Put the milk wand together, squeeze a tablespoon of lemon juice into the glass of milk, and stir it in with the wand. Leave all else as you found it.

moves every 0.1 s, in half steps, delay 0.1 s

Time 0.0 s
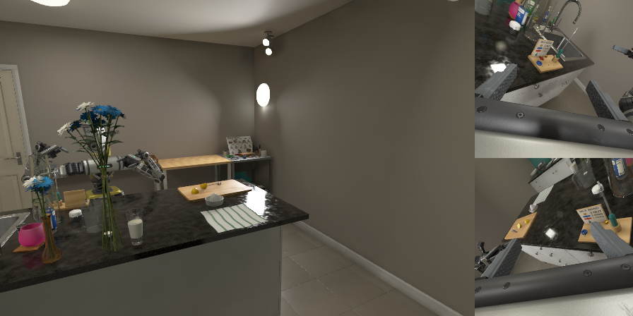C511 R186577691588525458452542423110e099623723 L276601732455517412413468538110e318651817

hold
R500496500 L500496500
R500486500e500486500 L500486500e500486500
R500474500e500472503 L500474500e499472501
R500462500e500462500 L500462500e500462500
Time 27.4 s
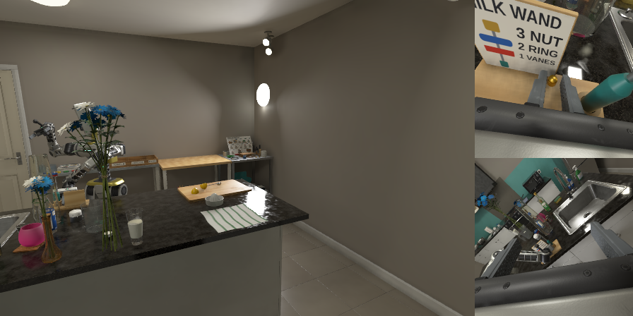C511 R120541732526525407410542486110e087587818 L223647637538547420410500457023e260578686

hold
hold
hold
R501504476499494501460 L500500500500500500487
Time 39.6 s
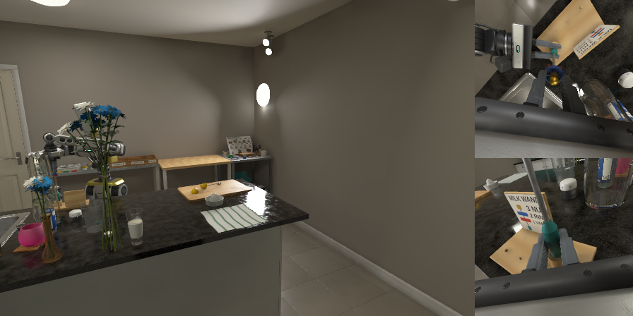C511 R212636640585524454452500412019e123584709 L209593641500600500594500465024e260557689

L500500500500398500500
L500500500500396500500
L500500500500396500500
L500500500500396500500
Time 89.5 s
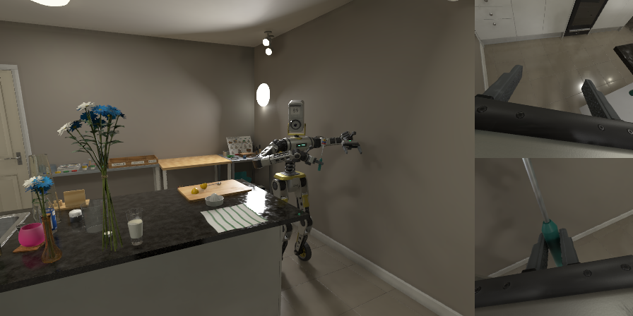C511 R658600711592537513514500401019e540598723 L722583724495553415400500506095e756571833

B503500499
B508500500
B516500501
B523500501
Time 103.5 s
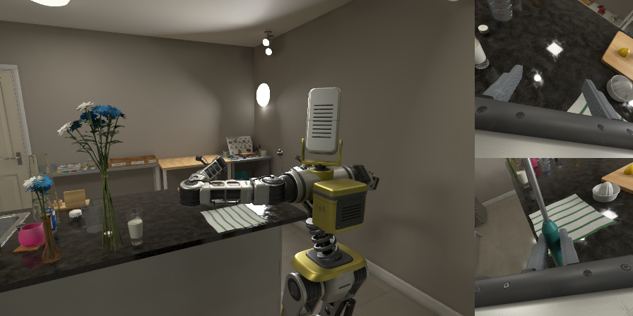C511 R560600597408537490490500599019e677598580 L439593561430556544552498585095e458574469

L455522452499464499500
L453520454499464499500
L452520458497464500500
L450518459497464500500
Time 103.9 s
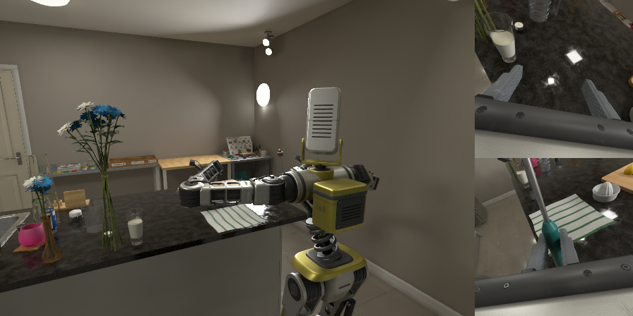C511 R560600597408537490490500599019e677598580 L429598551421556523527498596095e458575468

L449520461499464499500
L449520461499464499500
L450520462499464499500
L450520465500464500500
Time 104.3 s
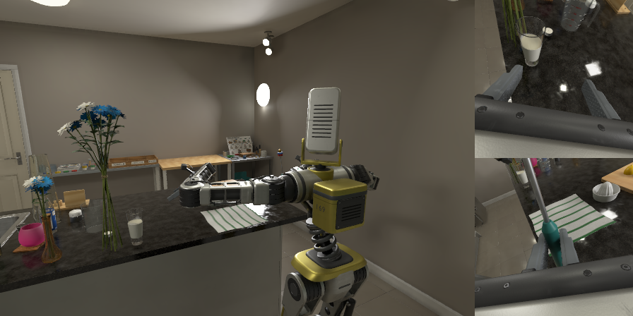C511 R560600597408537490490500599019e677598580 L418602542418557500500500600095e457575470

L452518466500466500500
L460514472499474499500
L473510482500482500500
L487504490500490500500
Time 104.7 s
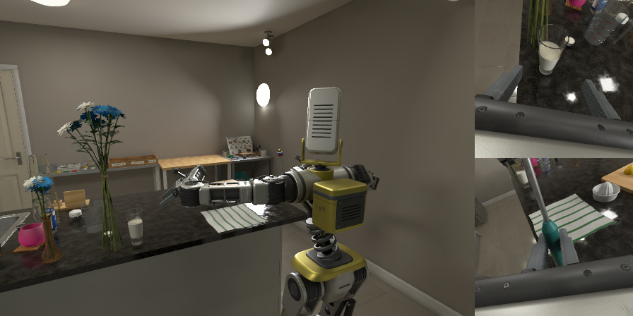C511 R560600597408537490490500599019e677598580 L408606535421558481477500597095e457576473

hold
hold
hold
L477504494
L452510486
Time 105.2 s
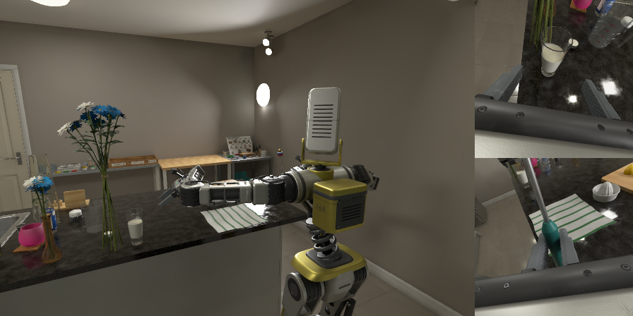C511 R560600597408537490490500599019e677598580 L407606534421558479474500597095e457577474

L431520479
L424528478
L439542482
L458552489e499502501
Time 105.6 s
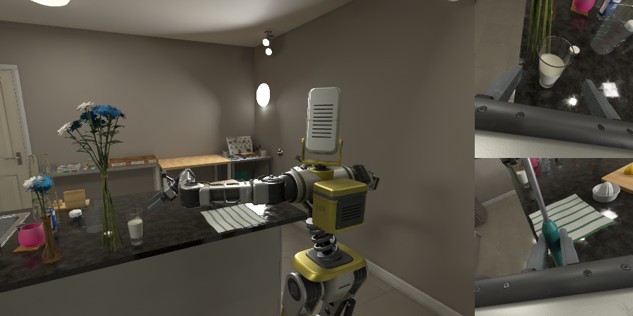C511 R560600597408537490490500599019e677598580 L394610530421558479474500597095e457578473

L469552492
L470542493
L469530492
L466516492
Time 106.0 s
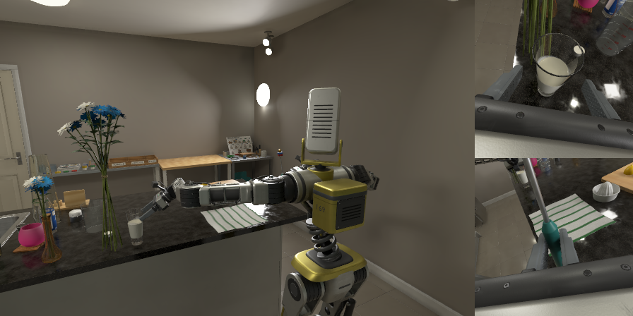C511 R560600597408537490490500599019e677598580 L385622527421558479474500597095e457579475

L465508490
L466506492
L473504493
L482502496
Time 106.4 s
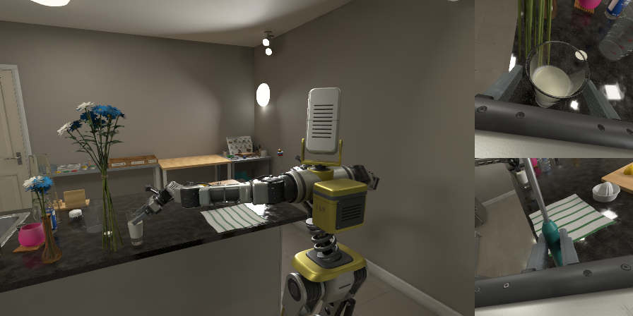C511 R560600597408537490490500599019e677598580 L378624526421558479474500597095e457580476

L490500499
hold
hold
L500500500500500500460
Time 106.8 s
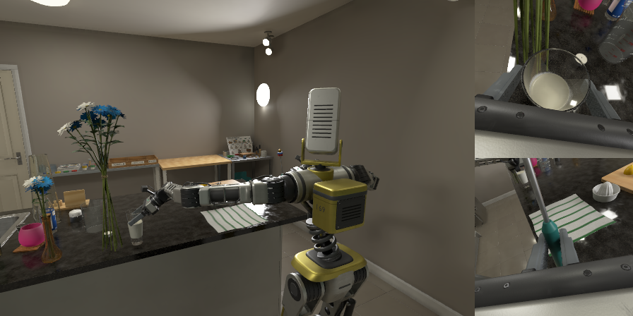C511 R560600597408537490490500599019e677598580 L375624525421558479474500597095e457580477

L500500500500500500460
L500500500500500500460
L500500500500500500490
L500500500500500500490
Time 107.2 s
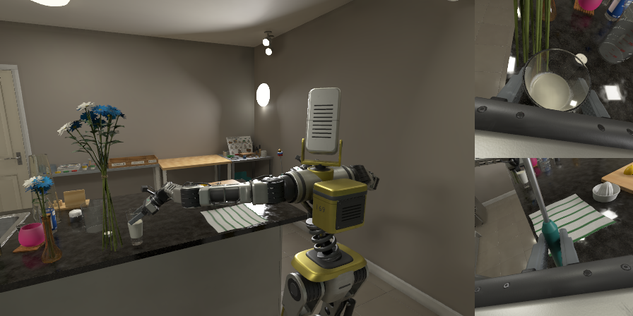C511 R560600597408537490490500599019e677598580 L375624525421558479474500597073e457580477

L500500500500500500490
hold
hold
L501498501
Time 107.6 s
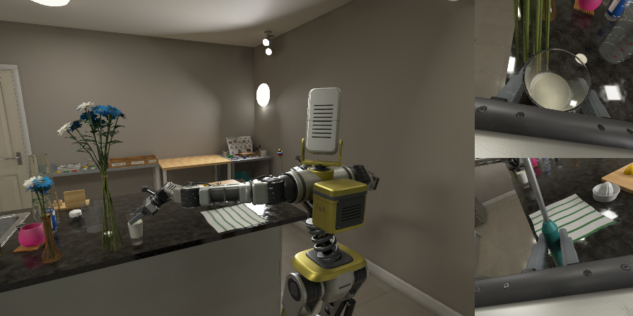C511 R560600597408537490490500599019e677598580 L375624525421558479474500597074e457580477

L501490501
L504478501
L510460501
L521450504
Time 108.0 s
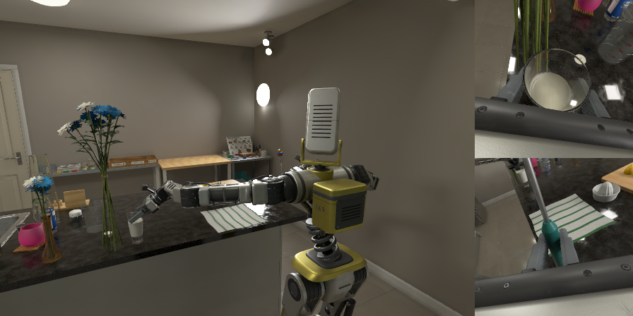C511 R560600597408537490490500599019e677598580 L376620525421558479474500597074e457579476

L540448511
L557452517501502501500
L565458525501512501500
L567466532500524500500
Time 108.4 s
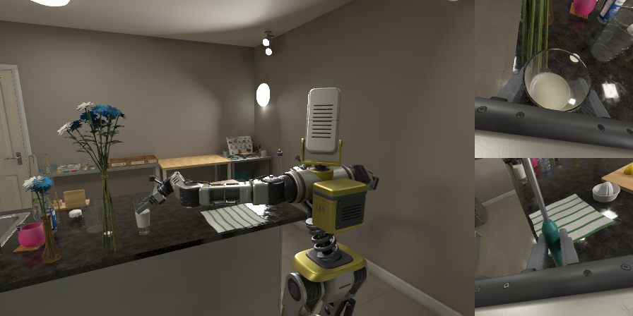C511 R560600597408537490490500599019e677598580 L387610529420558482478500598074e457577472

L567472535500532500500
L565474536500534503500
L565474539500534503500
L567476541500536500500
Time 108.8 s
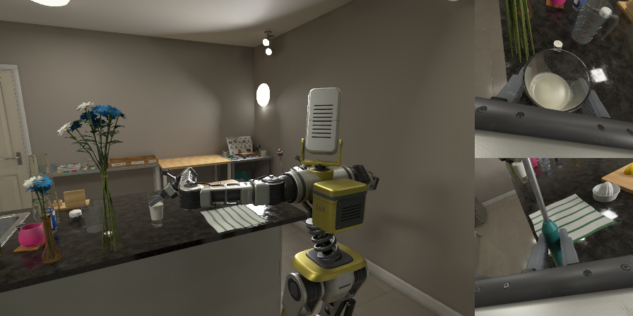C511 R560600597408537490490500599019e677598580 L400606536418557500500500600074e458576466

L568478539500536500500
L568476539500536500500
L568476539500536500500
L568476542500536500500
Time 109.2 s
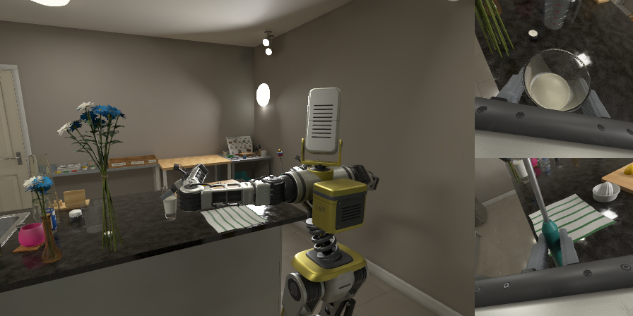C511 R560600597408537490490500599019e677598580 L416600546422558524530500595074e459576461

L565476542501534501500
L565478542501536501500
L564478544500536500500
L564476544500536500500
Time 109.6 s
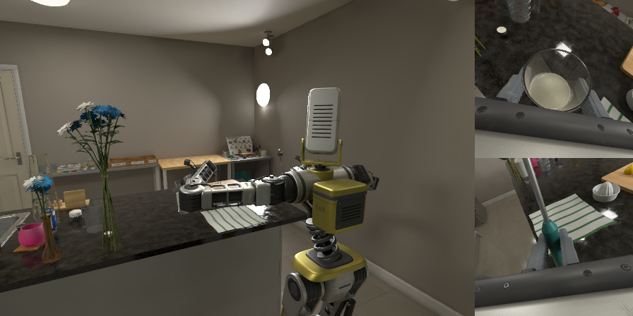C511 R560600597408537490490500599019e677598580 L430596556431558544554500584074e459575461

L565476545500536500500
L564478544500534500500e499492513
L562478545503534500500e499492516
L564478546503536500500e500490517
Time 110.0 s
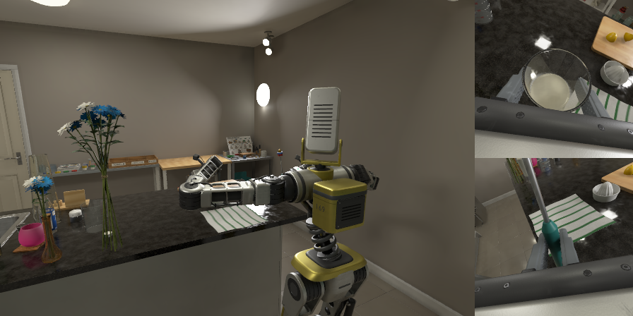C511 R560600597408537490490500599019e677598580 L443592565444558559573500569074e459574463

L565480542500536500500
L568478539500536500500
L572480538500536500500
L575480535501534501500
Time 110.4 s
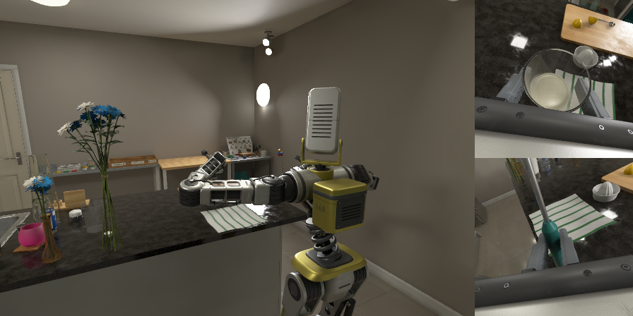C511 R560600597408537490490500599019e677598580 L457588575462558572589499546074e458573467

L577482531501534501500
L578484529500536500500
L579488525500536500500
L582488522500534500500e499488524
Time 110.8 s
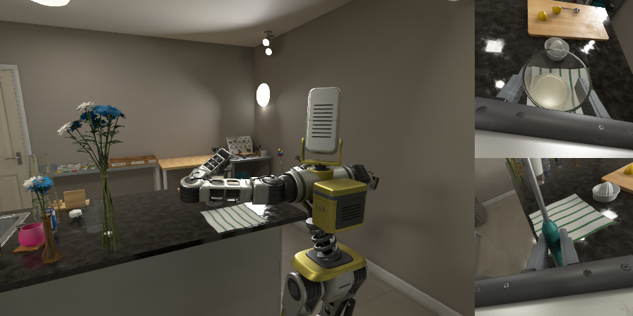C511 R560600597408537490490500599019e677598580 L474585582483558580598500521074e457572473

L584488518500536500500
L581488515503534500500
L565494511501526499500
L547496507500518500500
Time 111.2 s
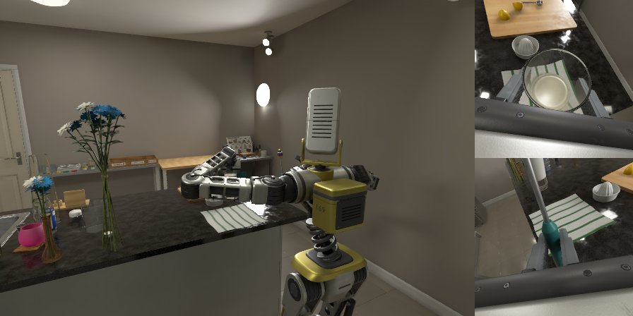C511 R560600597408537490490500599019e677598580 L493583586506557582600499493074e457570480

L523496503500510500500
hold
hold
hold
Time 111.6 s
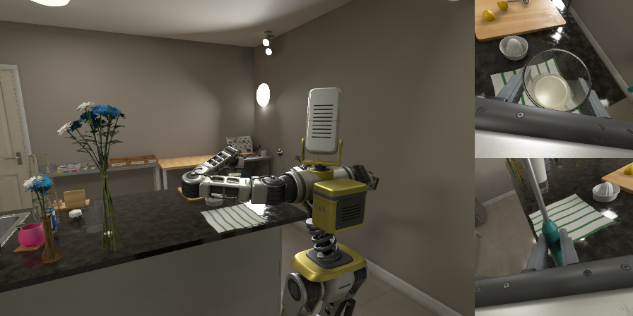C511 R560600597408537490490500599019e677598580 L496583587509558581599500489074e457570482

hold
B500500499
B500500495
B500500489
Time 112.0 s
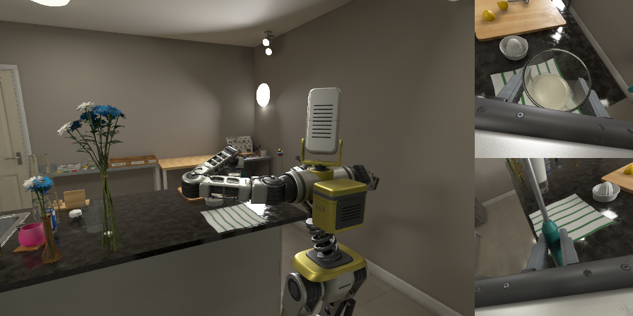C511 R560600597408537491490500599019e677598580 L496583587509558581599499489074e457570482

B500500483
B500500478
L503496500 B500500472
B500500467
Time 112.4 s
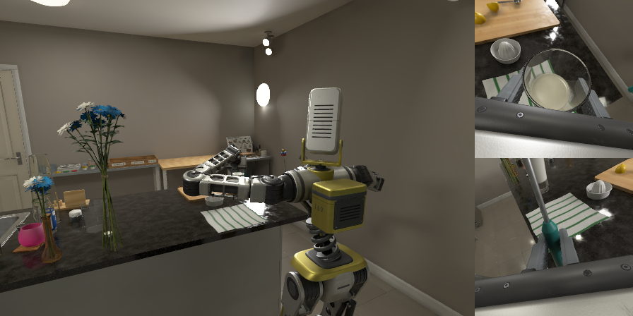C511 R567600599407537496496500600019e681598576 L502583592514558581599499483074e457570488

R503500500 B500500462
B500500457
B500500452
B500500447
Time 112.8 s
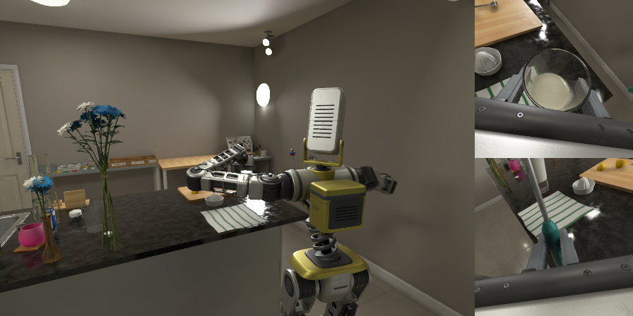C511 R580600600408537507508500600019e691598564 L515583602524558578596499471074e458570503

B500500443
B500500439
L501498499 B500500435
B500500431
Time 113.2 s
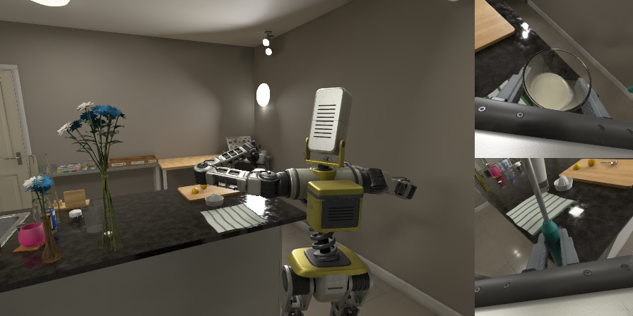C511 R600600600410537524526500597019e702598545 L537583613538558573589499454074e462570526

B500500428
R501498499 B500500426
B500500423
B500500421
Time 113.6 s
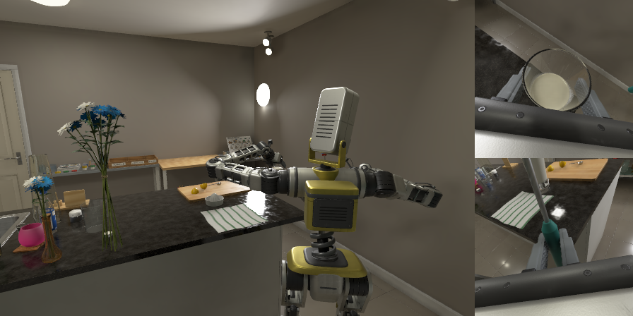C511 R624600594418537543547500588019e711598519 L565583622553558562577499436074e473570552

L501496499 B500500419
B500500418
B500500417
B500500416
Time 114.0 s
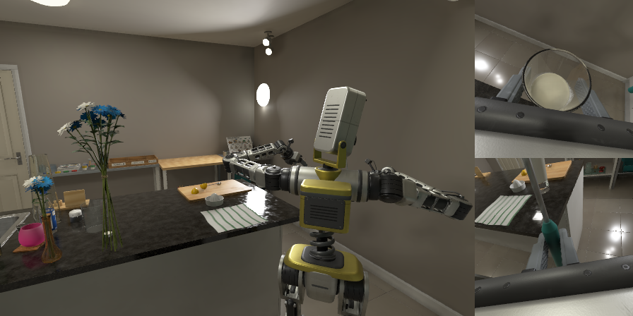C511 R649600582431537562567500574019e714598487 L599583623567558547558499419074e492570579

B500500415
B500500415
B500500416
B500500418
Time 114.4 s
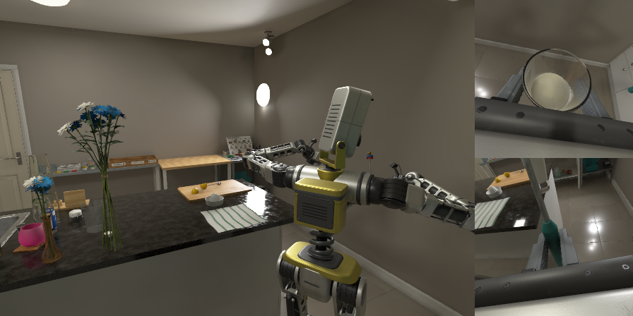C511 R671600562450537578584500554019e709598454 L633583615577558528535499406074e518570601

B500500419
B500500420
B500500422
B500500425
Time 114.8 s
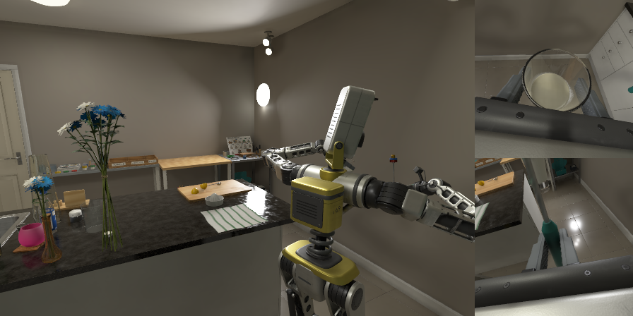C511 R687600537474537589596500528019e692598418 L666583598582558506508499400074e555570617

B500500427
B500500430
L497496500 B500500434
B500500438
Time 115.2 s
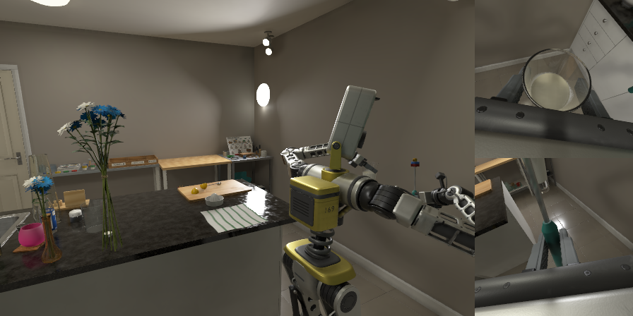C511 R694600517491537592600500510019e679598402 L685583581581558490488499401074e577570620

B500500442
B500500446
B500500450
R499500501 B500500455
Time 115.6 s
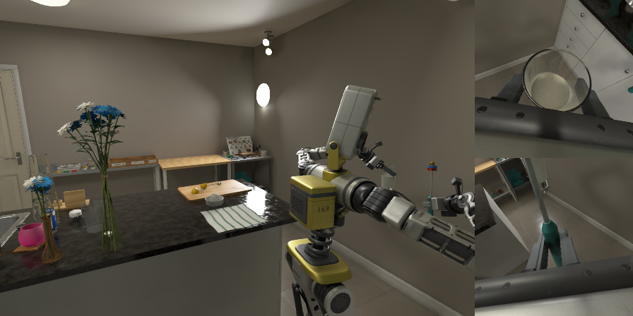C511 R697600497507537592600500492019e661598387 L699583562578558476471499404074e600570620

L499498501 B500500460
B500500465
B500500470
B500500476
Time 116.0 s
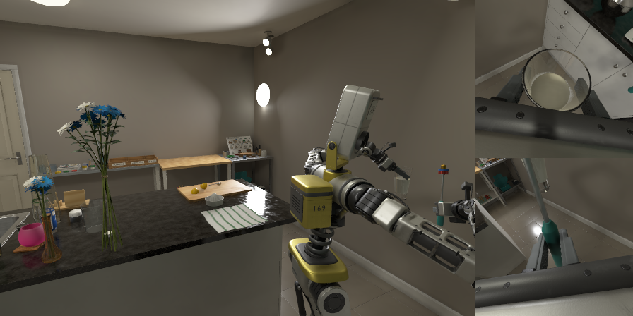C511 R697600483519537591598500479019e645598377 L708583547574558466459499409074e619570617

L496496501 B500500481
B500500487
R500500503 L497496503 B500500493
L499498501
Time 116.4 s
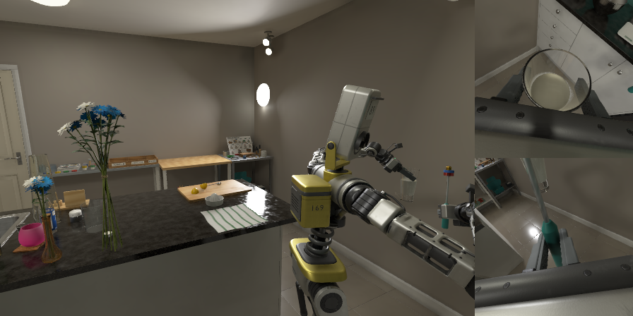C511 R697600479523537590597500475019e641598375 L709583542573558463455499411074e624570616

B503500504
R499498499 B508500510
B514500516
B519500522
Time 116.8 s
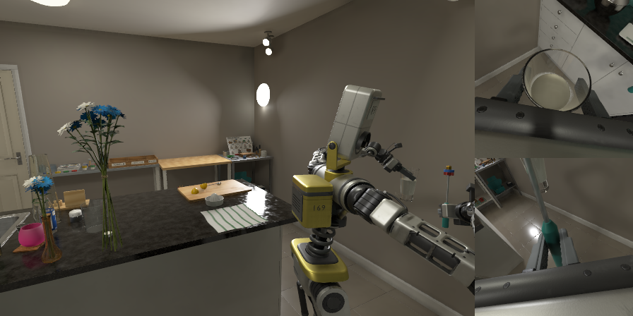C511 R699600481521537590597500477019e643598376 L710583545574557465457499410074e624570616

R501500501 B523501528
L500498503 B527501533
B531501538
B536501543
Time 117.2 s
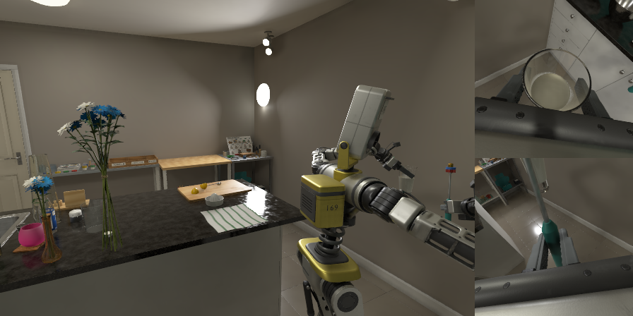C511 R712600495512537592599500487019e669598385 L717583560577558473467499406074e623570621

B540502548
B544502553
L499498501 B547503557
R499500501 B551503561
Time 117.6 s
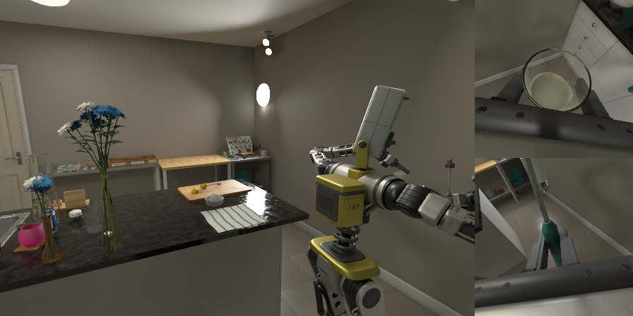C511 R727600514499537593600500501019e695598396 L722583579580558484480499402074e621570626

B554503565
L499498501 B557503569
B559504572
B562505575
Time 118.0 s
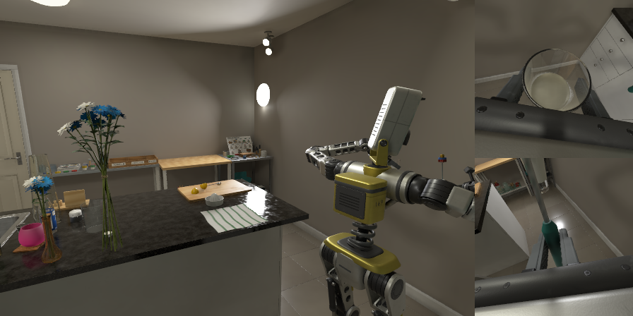C511 R745600551477537590597500524019e745598433 L725583613582558503504500400074e615570636

B564505577
B566505580
B567505581
B568505583
